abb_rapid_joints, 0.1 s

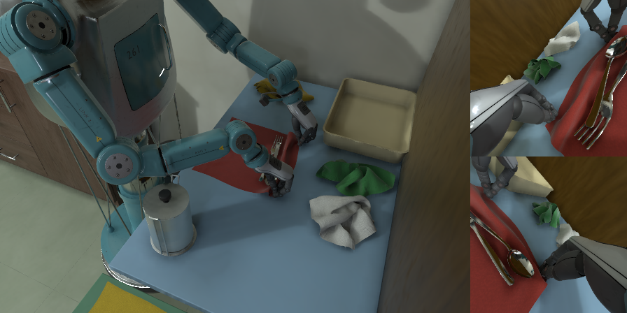R joints 33 10 -44 80 8 -64 32, 527 -64 815, -2 0 -100, 98 21 -2, 0, tips 15 48 124, 22 52 126, 5 47 125. L joints 33 24 -41 82 25 -56 18, 540 163 814, -2 0 -100, -95 31 2, 0, tips 12 -48 124, 21 -50 125, 2 -48 124. Torso joints 368. Base. Camera 661 -713 1582, -26 67 -70, 93 37 0
T_ROB_R: MoveAbsJ [33.5,9.9,-44.5,80.1,8.4,-63.8,32.2], vmax, fine, tool0;
T_ROB_R: g_MoveTo 0.0;
T_ROB_R: Set_thumb [14.6,48.0,123.8];
T_ROB_R: Set_index [22.1,51.5,126.1];
T_ROB_R: Set_middle [5.4,47.3,125.3];
T_ROB_L: MoveAbsJ [33.5,23.7,-41.0,82.0,25.4,-56.4,17.6], vmax, fine, tool0;
T_ROB_L: g_MoveTo 0.0;
T_ROB_L: Set_thumb [12.4,-48.0,123.6];
T_ROB_L: Set_index [21.1,-49.7,125.4];
T_ROB_L: Set_middle [2.2,-47.8,124.2];
Set_torso [367.7];
Set_base [0.0,0.0,0.0];

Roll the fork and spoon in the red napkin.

T_ROB_R: MoveAbsJ [33.5,9.9,-44.5,79.6,8.4,-63.7,32.1], vmax, fine, tool0;
T_ROB_R: Set_thumb [18.8,75.1,110.3];
T_ROB_R: Set_index [18.7,29.8,115.5];
T_ROB_R: Set_middle [5.0,37.2,119.4];
T_ROB_L: MoveAbsJ [33.5,23.7,-41.1,81.7,25.4,-56.4,17.6], vmax, fine, tool0;
T_ROB_L: Set_thumb [18.6,-73.9,109.9];
T_ROB_L: Set_index [18.9,-30.2,115.3];
T_ROB_L: Set_middle [5.0,-39.9,119.8];
